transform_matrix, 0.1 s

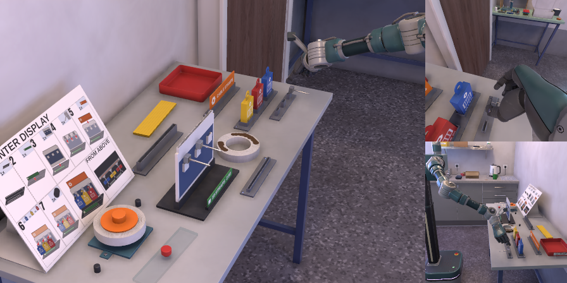R 601 -630 879, 54 -6 -84, -3 -100 5, 23, tips 15 20 124, 15 73 126, 6 43 74, -10 40 66, -22 39 60. Base. Camera 49 1245 1893, 34 -76 -55, -91 -41 0
matrix: 0.839 -0.029 0.543 0.601 0.004 -0.998 -0.060 -0.630 0.544 0.053 -0.838 0.879; gripper: 0.023; thumb: 0.015 0.020 0.124; index: 0.015 0.073 0.126; middle: 0.006 0.043 0.074; ring: -0.010 0.040 0.066; little: -0.022 0.039 0.060
base: 0.000 0.000 0.000

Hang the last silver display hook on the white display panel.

matrix: 0.839 -0.031 0.544 0.597 0.004 -0.998 -0.063 -0.642 0.545 0.055 -0.837 0.860; thumb: 0.015 0.021 0.124; index: 0.015 0.072 0.126; little: -0.021 0.039 0.059
